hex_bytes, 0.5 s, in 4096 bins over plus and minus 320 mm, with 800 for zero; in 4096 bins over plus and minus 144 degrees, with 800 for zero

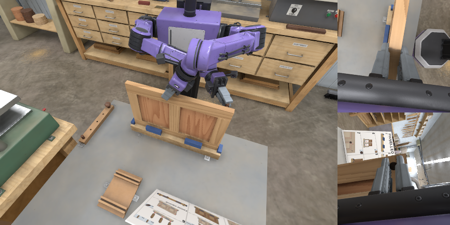R 215 463 425, 20 0 -98, 0 -100 0, 13. L -8 442 450, -44 88 17, 37 0 93, 20. Base. Camera 752, 0 78 63, 100 1 0

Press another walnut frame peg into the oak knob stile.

7FD7FB80E800800800FFF800800800800800800FF2800800800
